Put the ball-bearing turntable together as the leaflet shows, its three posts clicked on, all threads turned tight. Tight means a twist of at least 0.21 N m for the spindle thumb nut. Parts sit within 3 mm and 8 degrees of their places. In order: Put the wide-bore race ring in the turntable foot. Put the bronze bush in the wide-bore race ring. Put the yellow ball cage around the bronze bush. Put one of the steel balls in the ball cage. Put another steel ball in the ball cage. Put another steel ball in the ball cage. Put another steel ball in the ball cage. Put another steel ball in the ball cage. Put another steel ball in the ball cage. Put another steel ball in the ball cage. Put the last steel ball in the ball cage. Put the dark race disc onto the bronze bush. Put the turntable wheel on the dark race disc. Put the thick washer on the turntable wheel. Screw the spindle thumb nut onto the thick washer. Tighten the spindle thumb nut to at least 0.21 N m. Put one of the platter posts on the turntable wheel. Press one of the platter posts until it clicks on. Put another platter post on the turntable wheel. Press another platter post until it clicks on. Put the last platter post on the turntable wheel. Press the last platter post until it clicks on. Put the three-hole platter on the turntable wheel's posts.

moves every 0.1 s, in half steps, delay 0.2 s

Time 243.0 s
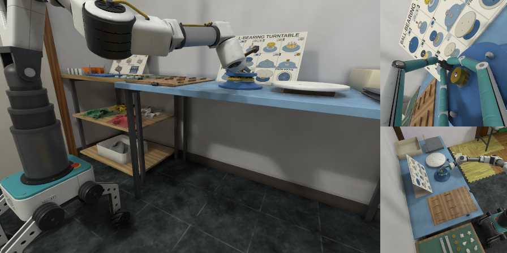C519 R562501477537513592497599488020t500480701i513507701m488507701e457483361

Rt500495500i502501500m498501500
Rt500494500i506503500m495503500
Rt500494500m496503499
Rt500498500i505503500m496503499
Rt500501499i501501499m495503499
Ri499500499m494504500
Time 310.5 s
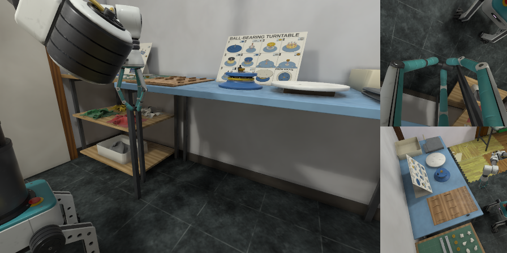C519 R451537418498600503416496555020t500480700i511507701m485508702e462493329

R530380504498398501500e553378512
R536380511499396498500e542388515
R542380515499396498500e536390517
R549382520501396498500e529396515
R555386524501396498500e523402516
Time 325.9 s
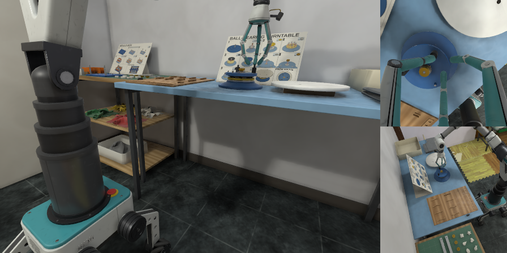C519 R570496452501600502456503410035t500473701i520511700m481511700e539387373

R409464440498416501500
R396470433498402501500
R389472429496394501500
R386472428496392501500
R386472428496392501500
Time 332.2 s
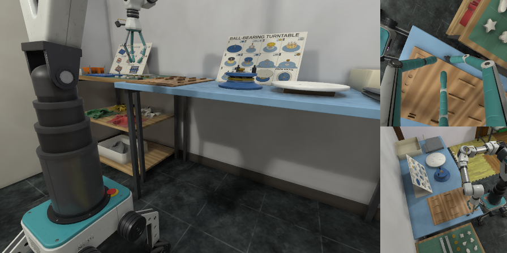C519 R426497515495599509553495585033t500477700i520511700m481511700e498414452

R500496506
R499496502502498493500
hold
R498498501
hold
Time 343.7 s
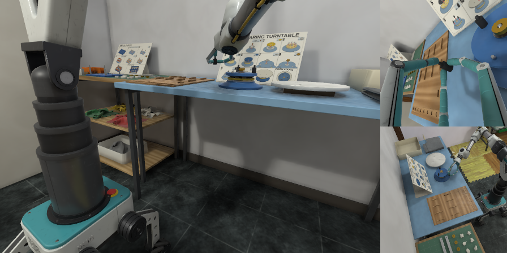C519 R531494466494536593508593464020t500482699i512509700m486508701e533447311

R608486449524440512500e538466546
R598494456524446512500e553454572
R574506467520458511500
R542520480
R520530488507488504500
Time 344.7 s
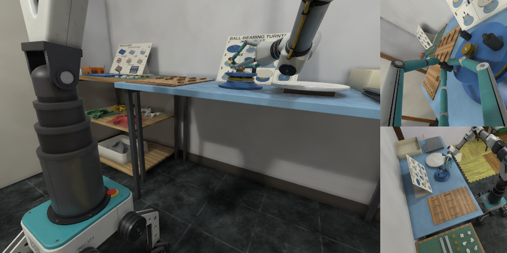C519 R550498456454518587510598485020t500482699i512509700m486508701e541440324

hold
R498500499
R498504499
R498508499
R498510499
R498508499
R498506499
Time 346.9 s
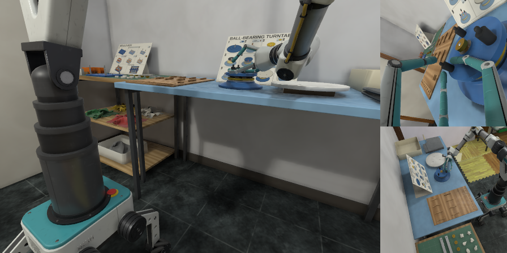C519 R550502456454518587510598485032t500478699i519512700m480511700e542440326

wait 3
R504486486
R510476476
R509456473493502496500
R502444477481506493500e470510446
R492446488462514484500
R488458495444522476500
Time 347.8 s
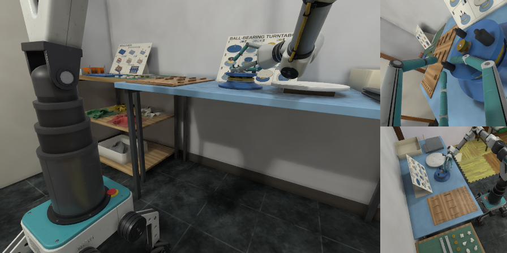C519 R551499454455519587511598484032t500478700i519511700m480511700e541441323

R485468500432526473500
R487476506428530472500
R488480508424530473500
R488484510418532475500
R493486512415534478500e559462606
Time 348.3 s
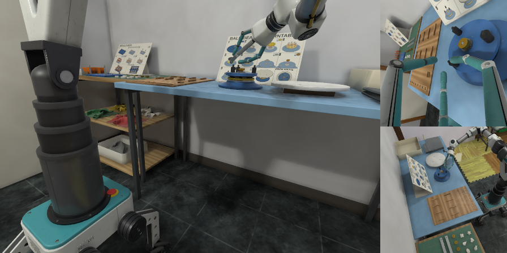C519 R550493452469553579519585451032t500478700i519511700m480511700e535441314

R496488516410536482500
R496486516408538484500
R496484516411536487500e560466691
R492486515420532489500
R491492511436524493500
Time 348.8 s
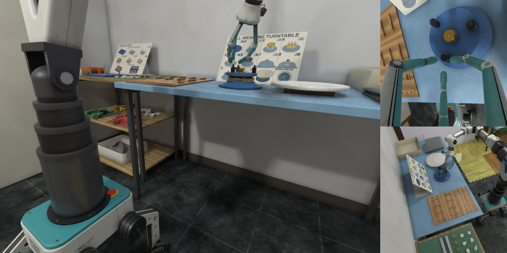C519 R549494452492591542513542410032t500478700i519511700m480511700e546433334

R490498509451518497500
R493498504470510498500
hold
hold
hold
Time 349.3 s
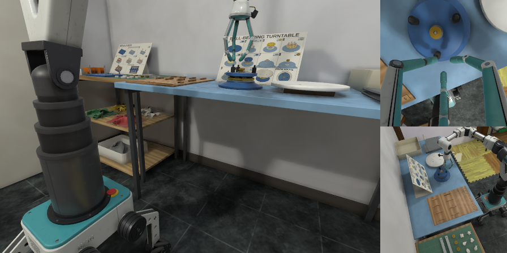C519 R549493452500600502499502400032t500478700i519511700m480511700e552429362

hold
hold
R498502499
R498508499
R498512499
R498512499
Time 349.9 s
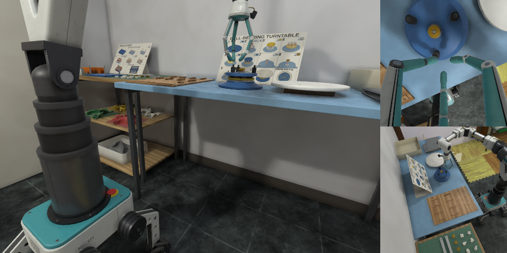C519 R549494452500600500498500400032t500478700i519511700m480511700e552429363

R498510499
R498508499
R498506501
R498506501
R498508501t500499500
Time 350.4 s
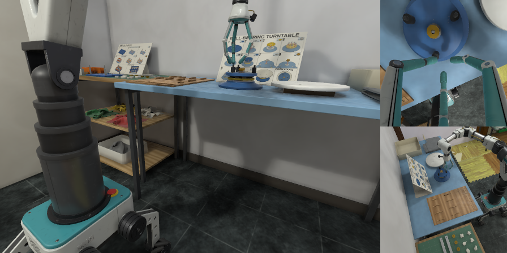C519 R549496451500600500498500400032t500478700i519511700m480511700e552430363

R498510499
R498512499t500498500
R498514499
R498516499t500497501
R498518499t500496502
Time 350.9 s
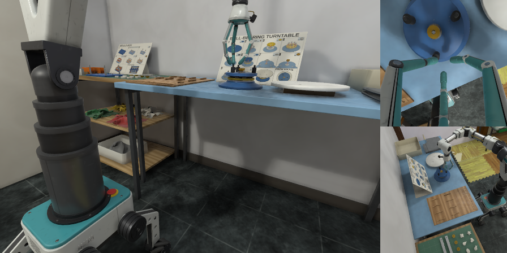C519 R549497452500600500498500400031t500480699i519511700m480511700e552430363

R499520496t500495502
R499522496
Rt500494503
Rt500493503
hold
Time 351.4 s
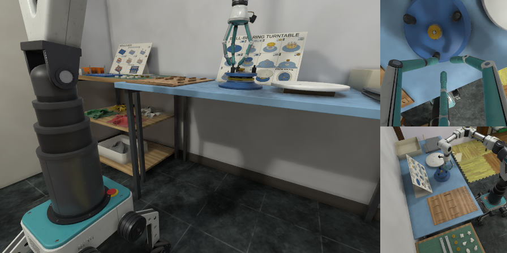C519 R549497452500600502498502400030t500480698i519511700m480511700e552430362

Rt500492504
hold
R500500500500500500500t500491504
R499500498498500501500
Rt500491503
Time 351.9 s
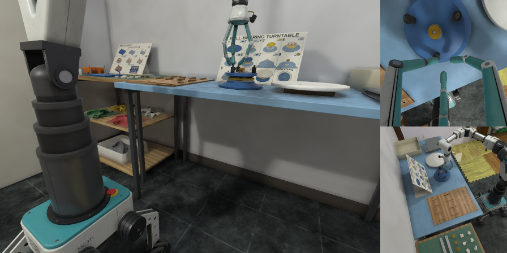C519 R549497452501600502498502400031t500480699i519511700m480511700e552430362

Rt500493502
hold
hold
Rt500496501
R498504499496500499500i501500500
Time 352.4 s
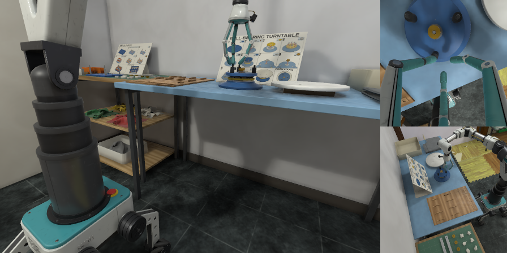C519 R549497452500600502499502400034t500475701i519511700m480511700e552430362

R498490499t500490500i506503500m495503500
R499470498t500483500i510506500m490506500
R522452506t500478499i514508500m486508500
R556438515498496501500i515508500m485508500
R587442523498492501500t500490499i515509500m485509500
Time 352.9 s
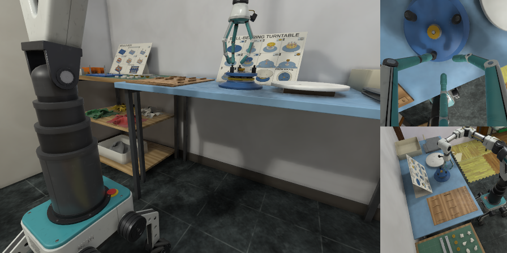C519 R549495452500600500499500400054t500462701i527516700m473515700e552430362

R604454529498488501500t500492500i514508500m486508500
R597466527499488498500t500494500
R579474522
R551482513501494498500
R527488507
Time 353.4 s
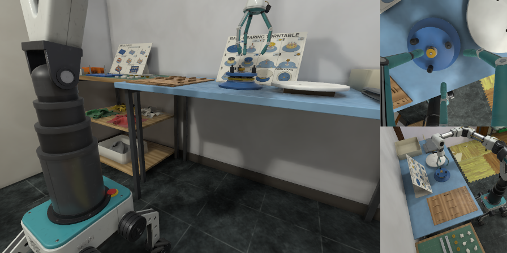C519 R566486456499600499504500400096t500445700i547527700m453527700e552427369

hold
hold
hold
hold
R520510484
R547522468
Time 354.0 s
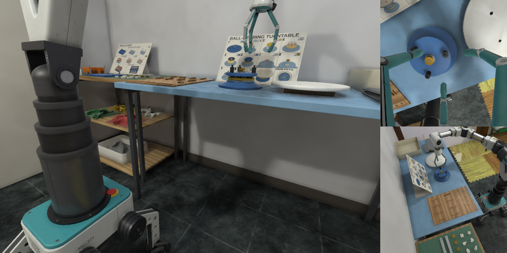C519 R571484458500600500506500400097t500445700i547527700m453527700e552426372

R582538446
R604548434
R620556423e503518472
R625558419499498498500e499514475
R624556418e500516485
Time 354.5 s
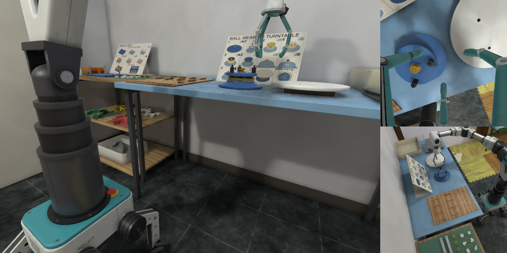C519 R584490450500600500506500400097t500445700i547527700m453527700e552428368

R619554421
R606550427
R593544439
R572532453
R552522465
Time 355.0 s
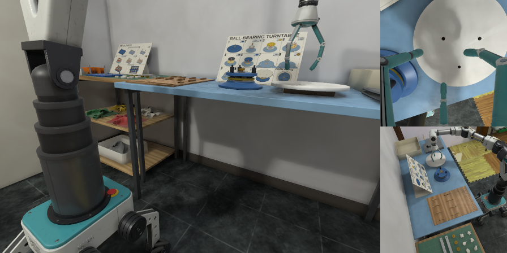C519 R608502435500600500507500400097t500445700i547527700m453527700e552431365

R529512477
hold
R503500495
hold
hold
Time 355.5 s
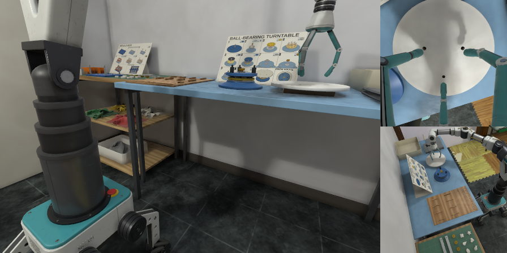C519 R617506430500600500507500400097t500445700i547527700m453527700e552433366

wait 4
R496494499
hold
hold
R496496499
hold
hold
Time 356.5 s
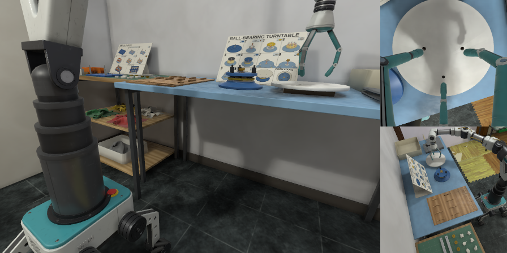C519 R617506430501600500507500400097t500445700i547527700m453527700e552433366

R496514499
R496528499
R496536499
R496532499
R496524499
R496518499
R496514499
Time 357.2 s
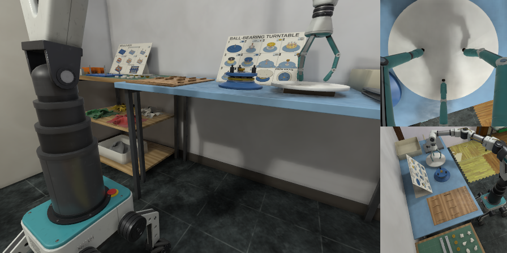C519 R617511430500600500507500400097t500445700i547527700m453527700e552435366

R496512499
R496508499
hold
hold
R498506499498500501500
